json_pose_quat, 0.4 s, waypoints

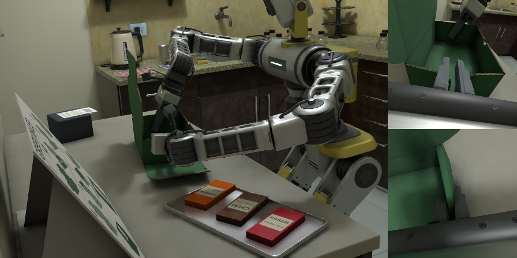R 494 -68 41, 47 -3 -88, -5 -100 1, 10. L 501 146 67, -4 -98 -17, -99 6 -12, 12. Base. Camera 732 1276 447, -25 -92 -30, -96 28 -7
{"right": {"position": [0.494, -0.068, 0.041], "rotation": [0.011, 0.969, -0.024, 0.244], "gripper": 0.010}, "left": {"position": [0.501, 0.146, 0.067], "rotation": [0.436, 0.496, -0.582, 0.475], "gripper": 0.012}, "base": [0.000, 0.000, 0.000]}

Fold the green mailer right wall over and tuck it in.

{"right": {"position": [0.494, -0.068, 0.019], "rotation": [0.010, 0.970, -0.027, 0.241], "gripper": 0.008}, "left": {"position": [0.502, 0.148, 0.058], "rotation": [0.436, 0.500, -0.583, 0.469]}}
